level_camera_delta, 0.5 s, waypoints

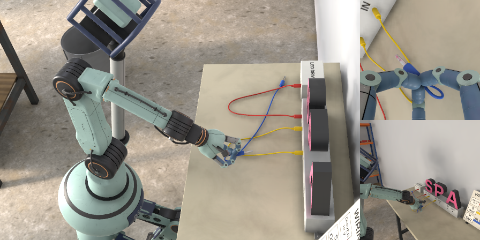R -3 1295 1028, 63 77 10, -76 64 -10, 1, tips 0 -7 130, 8 3 133, -9 3 133. Base. Camera 2227, -10 73 68, 99 14 0

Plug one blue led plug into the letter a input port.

R613527361498534495499t500507496i483492486m516493488
